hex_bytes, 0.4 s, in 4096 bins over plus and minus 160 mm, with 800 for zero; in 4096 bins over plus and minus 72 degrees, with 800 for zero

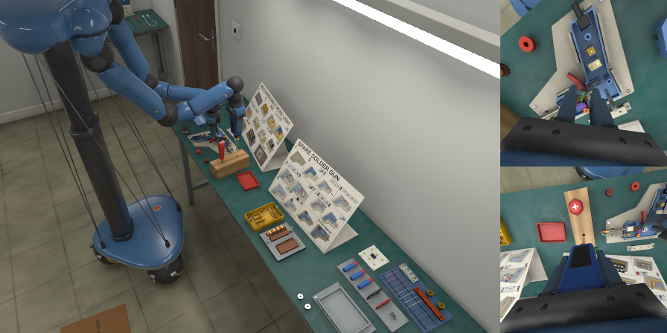R -56 1031 1391, 0 100 0, -55 0 83, 46. L -187 1223 1593, 0 100 0, 21 0 98, 25. Base. Camera 1289, 1 68 73, 100 -1 0

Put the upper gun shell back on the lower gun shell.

8008008008008008009D78717E67D18048089CB870800800800
